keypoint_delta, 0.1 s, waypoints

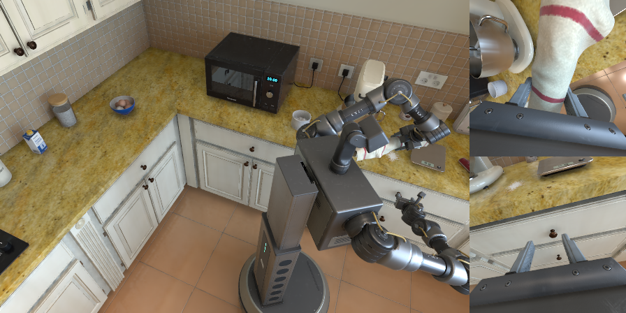R 880 1220 901, 35 46 82, 92 0 -39, 55. L 820 1015 1087, -17 84 52, 25 54 -80, 58. Base. Camera 1398, 1 72 69, 100 -2 0

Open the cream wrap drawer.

R500501501501502499501501499 L501498497498495508505506492 B500500500
